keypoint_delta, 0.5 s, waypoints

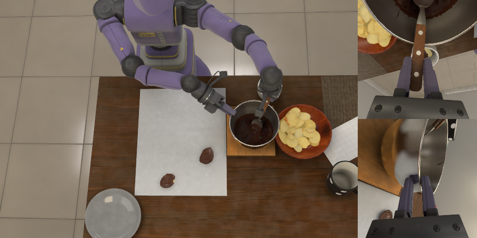R 48 1642 666, 78 44 -45, 38 -90 -22, 12. L 177 1590 698, 4 100 5, -85 1 53, 17. Camera 1762, -8 93 37, 100 8 0

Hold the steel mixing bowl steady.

R501503500501496498498504500 L533542553443471379414471397
